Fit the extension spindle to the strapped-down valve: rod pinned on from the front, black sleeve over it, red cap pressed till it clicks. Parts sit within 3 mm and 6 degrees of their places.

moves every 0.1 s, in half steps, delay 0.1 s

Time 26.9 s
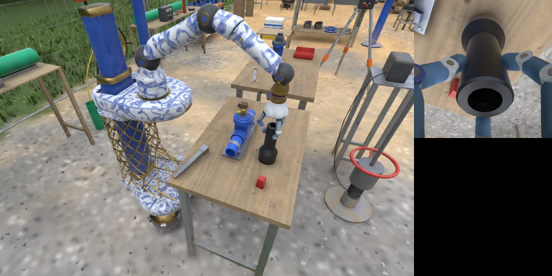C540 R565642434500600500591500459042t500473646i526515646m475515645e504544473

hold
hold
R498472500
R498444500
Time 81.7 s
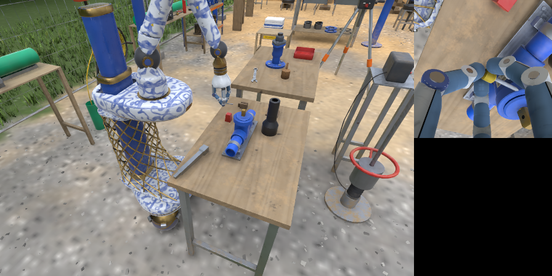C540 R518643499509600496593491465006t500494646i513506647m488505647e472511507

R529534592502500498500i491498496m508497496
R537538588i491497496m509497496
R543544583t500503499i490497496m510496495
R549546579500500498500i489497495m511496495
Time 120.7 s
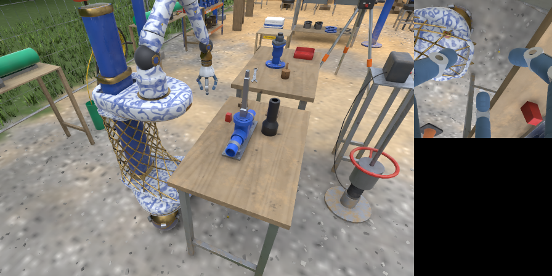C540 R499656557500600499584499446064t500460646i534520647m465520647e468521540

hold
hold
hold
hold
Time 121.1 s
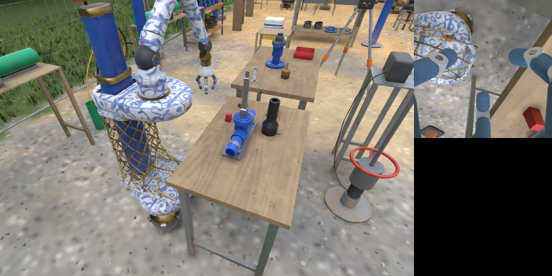C540 R498657559500600500584500446064t500460646i534520647m465520647e467522542

hold
R502498498
hold
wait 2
B496499500
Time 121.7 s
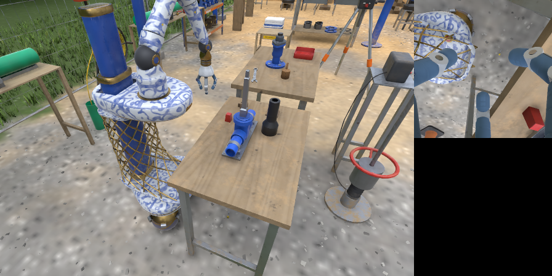C540 R498657559500600500584500446064t500460646i534520647m465520647e467522542

B486497500
B471495500
B458493500
B450491499
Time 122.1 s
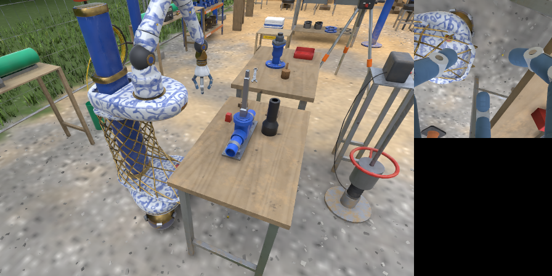C540 R490657561500600500584500446064t500460646i534520647m465520647e461522543

B446491499
B446491500
B451491500
B461493500
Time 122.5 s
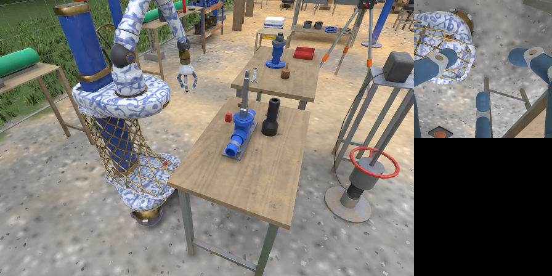C540 R463657568500600499584499446064t500460646i534520647m465520647e433522551

B474496499
B489498500
hold
hold
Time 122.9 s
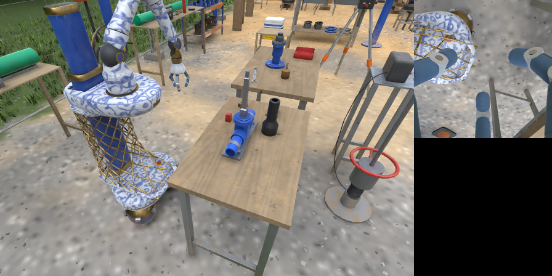C540 R457657570500600499584499446064t500460646i534520647m465520647e426522552

hold
hold
hold
hold
R500502500
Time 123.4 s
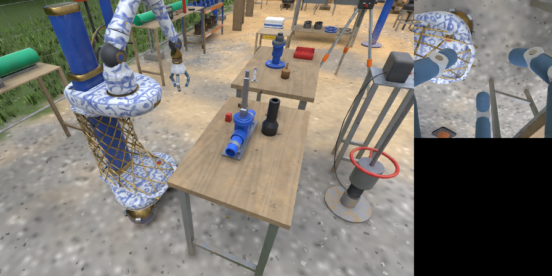C540 R457657570500600500584500446064t500460646i534520647m465520647e426522552

R500508500e500508500
R500514500e498516500
R500520500e498522498
R500526500e500528498
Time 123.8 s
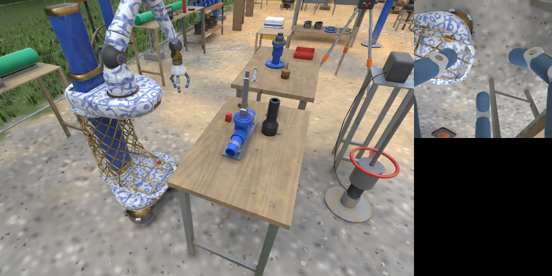C540 R457659570500600500584500446064t500460646i534520647m465520647e426523552

R500534500e500534500
R500540500e500538500
R500544498e502542502
R500548498e506544504
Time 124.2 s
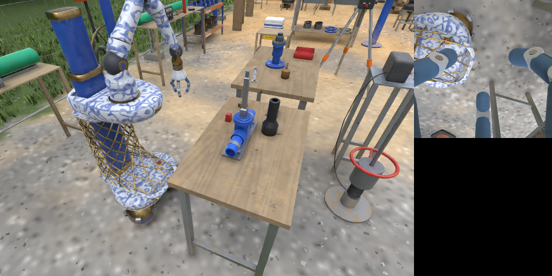C540 R457669569500600500584500446064t500460646i534520647m465520647e427534553

R500546500e506542502
R500540500e502540500
R500538500e498538500
R500538500e498538500
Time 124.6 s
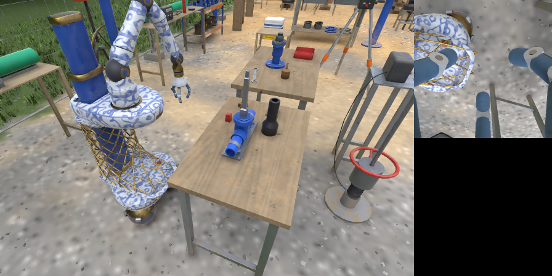C540 R457679569500600500584500446064t500460646i534520647m465520647e427543553

R500538500e500540500
R500536500e498538498
R500538500e498540498
R500540500e500542500
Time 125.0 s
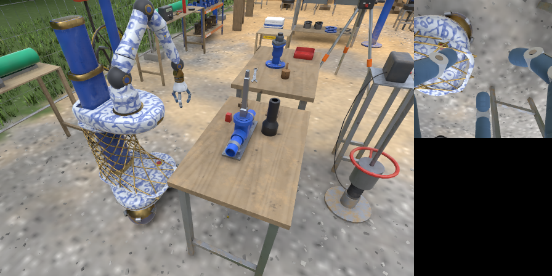C540 R457688570500600500584500446064t500460646i534520647m465520647e427552553

R500542500e502542500
R500540500e500540500
R500538500e498538500
R498540500e500540500
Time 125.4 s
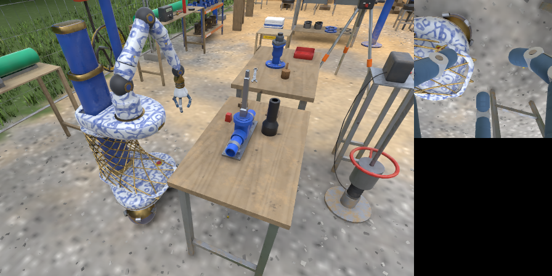C540 R457697570500600500584500446064t500460646i534520647m465520647e427561553

R500540500e500540500
R500538500e500540500
R500538500e500538500
R500538498e500538500
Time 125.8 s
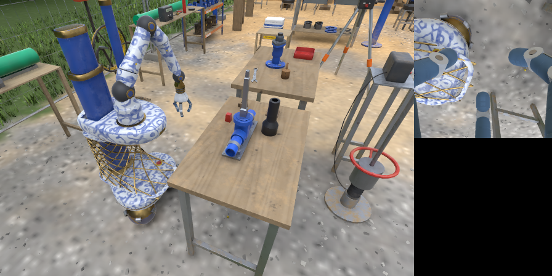C540 R457706570500600500584500446064t500460646i534520647m465520647e427570553

R500538500e500538500
R500538500e500538500
R500538500e500538500
R500538500e500538500
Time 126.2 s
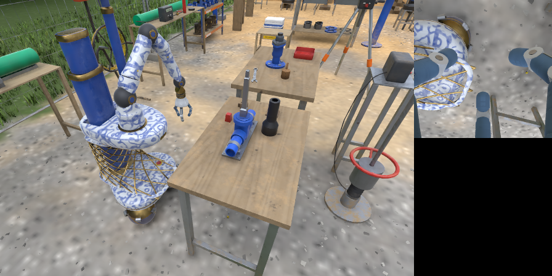C540 R457713570500600500584500446064t500460646i534520647m465520647e427576553

R500536500e498538498
R500540500e500540500
R500540500e500540500
R500540500e500540500
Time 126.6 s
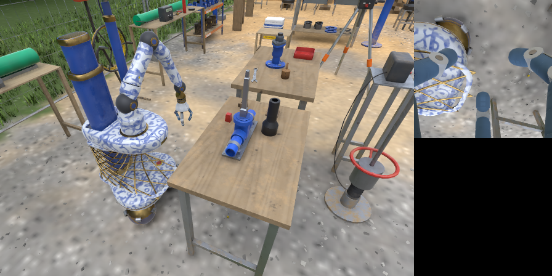C540 R457722570500600500584500446064t500460646i534520647m465520647e427585553

R500538500e498538498
R500540500e500540500
R500538500e500540500
R500538500e498538500
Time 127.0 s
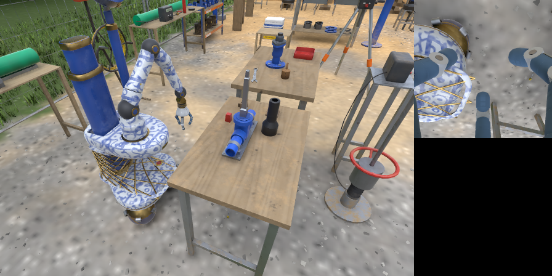C540 R457732570500600500584500446064t500460646i534520647m465520647e427596553

R500540498e500540500
R500540498e500540500
R500538500e500538500
R500538500e500538500
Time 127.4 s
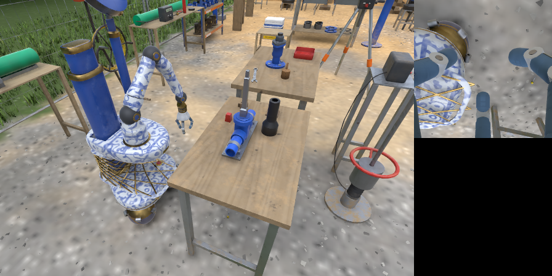C540 R457741569500600500584500446064t500460646i534520647m465520647e427605553

R500538500e500538500
R500538500e500538500
R500538500e500538500
R500536500e498538498
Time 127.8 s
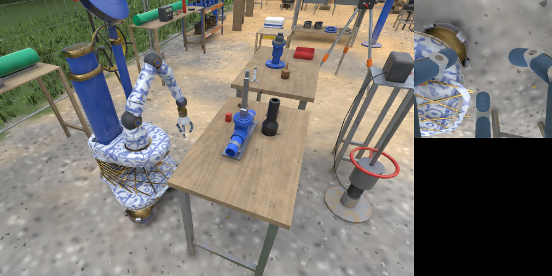C540 R457750569500600500584500446064t500460646i534520647m465520647e427614553

R500532500e494536496
R500526500e492532496
R500520500e496524498
R500516500e500516500
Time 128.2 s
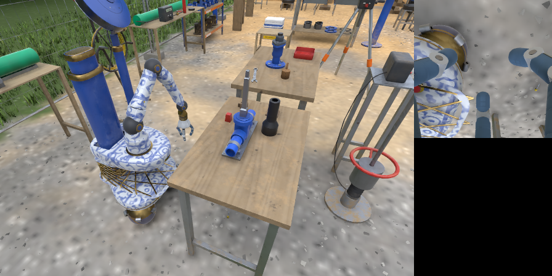C540 R457756570500600500584500446064t500460646i534520647m465520647e426620552

hold
hold
hold
hold
R498502500
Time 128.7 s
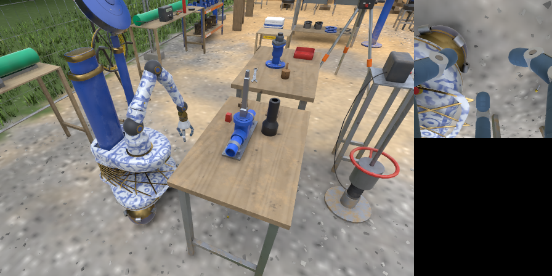C540 R457757570500600500584500446064t500460646i534520647m465520647e426621552

R498510500e500510500
R500522500e500522500
R500536498e502536500
R500546498e506544502
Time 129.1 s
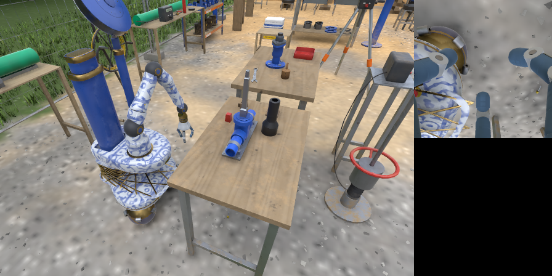C540 R457760570500600500584500446064t500460646i534520647m465520647e426624552

R500550500e506546504
R500542502e502542502
R500538500e500540500
R500538500e500538498
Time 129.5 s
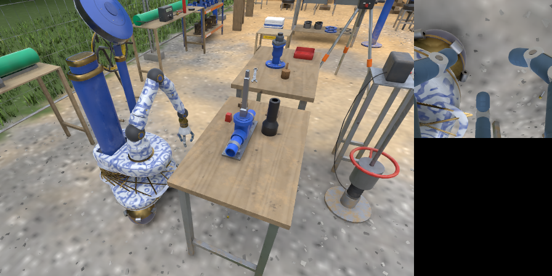C540 R457772570500600500584500446064t500460646i534520647m465520647e427636553

R500540500e500540500
R500538500e500540500
R500534500e498538498
R500524500e490530493
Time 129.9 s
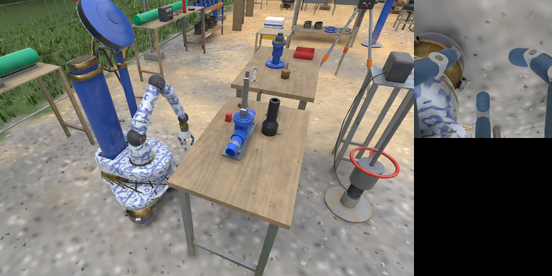C540 R457780570500600500584500446064t500460646i534520647m465520647e427644553

hold
hold
hold
hold
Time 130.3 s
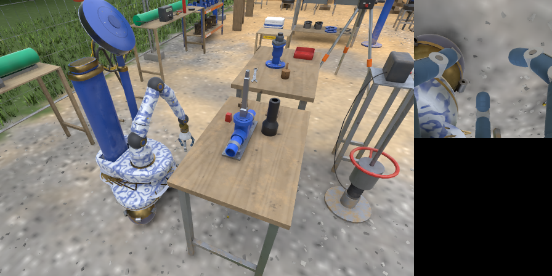C540 R457781570500600500584500446064t500460646i534520647m465520647e426646552

R500502500
R506506496500498500500t500503500i497498500m503498500
R523518487500494500500t500509500i492495500m508495500
R542534474500488500500t500512500i489494500m510494500
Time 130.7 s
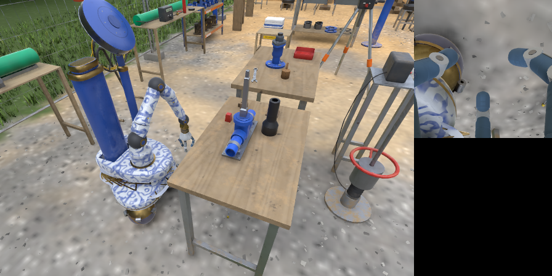C540 R459783568500600499585500448057t500464646i532518647m468518647e429648552

R560548464500482500500t500512500i489494500m511494500
R573556458500480500500t500503500i495497499m504498499
R575560456500478500500t500512496i484491493m516491493
R575560454500478498500t500503500i497498500m504498500
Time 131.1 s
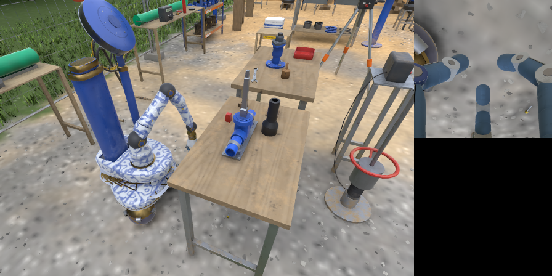C540 R472794561499600499591500459037t500473646i522513646m477513646e442655550

R577560453500478498500t500508498i491495497m509495497
R577560455502476498500t500514494i483490491m517490491
R575560454502476498500t500501500i498499500m501499500
R575560454500478500500t500493503i509505504m492505504
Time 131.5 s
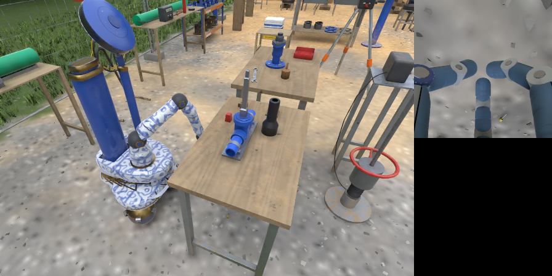C540 R491809550500600500598500479003t500488642i507504640m492504640e462671540

R577560457500478500500m488507507
R577560457500478498500
R575558454500478496500
R573558454500476498500
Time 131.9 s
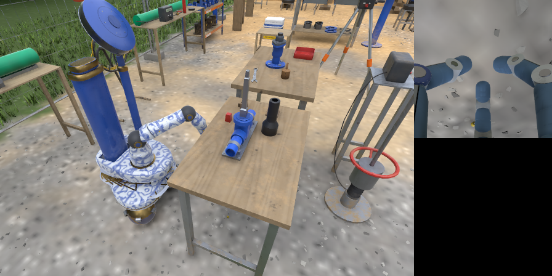C540 R509822540499600500600501496029t500477646i519511646m481511647e473688531

R571556450500474498500
R568554442500470498500
R560548435500468498500
R548538431500464498500
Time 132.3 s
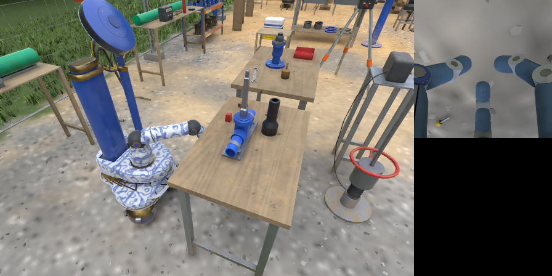C540 R523834527499600500598501518029t500477646i520511646m481511647e478706519

R534528428500462498500
R524520427500464498500
R518514427500464498500
R510510426500464498500
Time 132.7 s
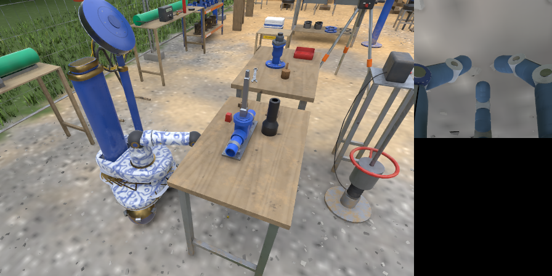C540 R530839511500600500589500546029t500477646i520511646m481511647e479714506

R504504428500464498500
R498500428498462500500
R496498428498462500500
R496498428500464500500
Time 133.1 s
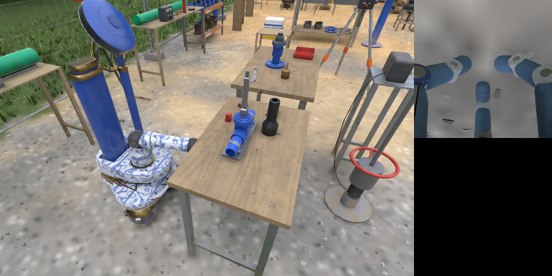C540 R530840495500600500572500570029t500477646i520511646m481511647e477716494

R494498428500464500500
R494498428500464500500
R494498428500464500500
R494498430498464500500
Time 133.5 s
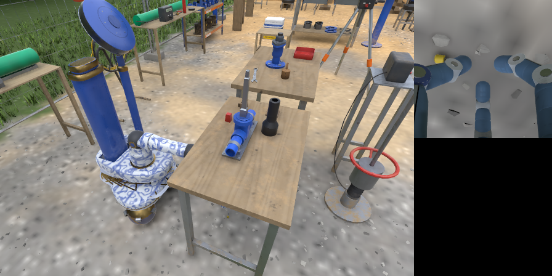C540 R529840479500600500550500587029t500477646i520511646m481511647e474718482

R494498428498464500500
R496498432500466500500
R495500446500472500500
R496500462500480500500
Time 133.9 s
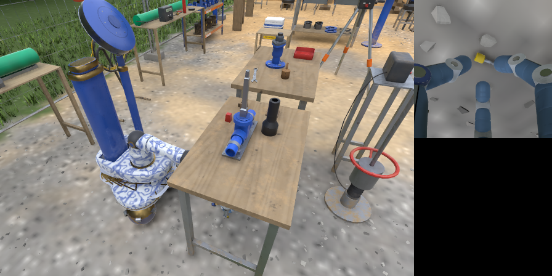C540 R528839465500600500528500596029t500477646i520511646m481511647e471720475

R499498478500488500500
hold
hold
hold
hold
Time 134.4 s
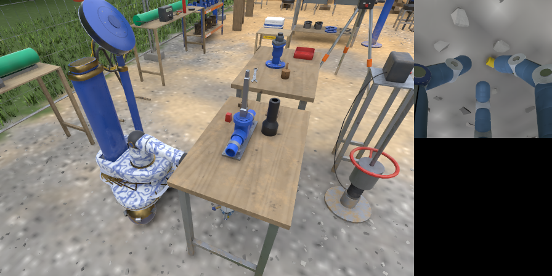C540 R528839462499600500521500598029t500477646i520511646m481511647e469722472

hold
R500500502
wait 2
R502502502
R508518508500498500500
R511534513500494500500
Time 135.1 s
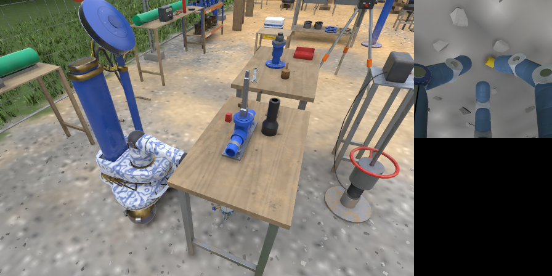C540 R528840462499600500521500598029t500477646i520511646m481511647e470724473

R510538509
R504536504498498498500
R502522502
hold
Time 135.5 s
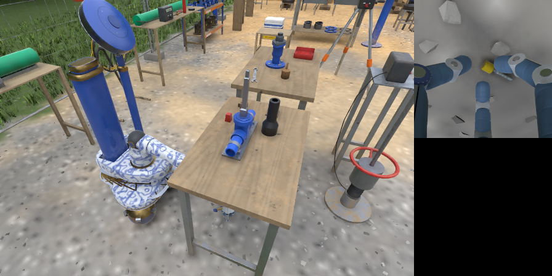C540 R530848464500600500518500598029t500477646i520511646m481511647e469733476

R502500498500500500500
R500500500
hold
hold
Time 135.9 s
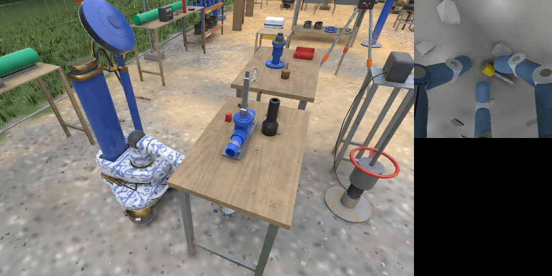C540 R530848464500600500518500598029t500477646i520511646m481511647e469733476

R504508500
R504518500
R502520500
R502512500
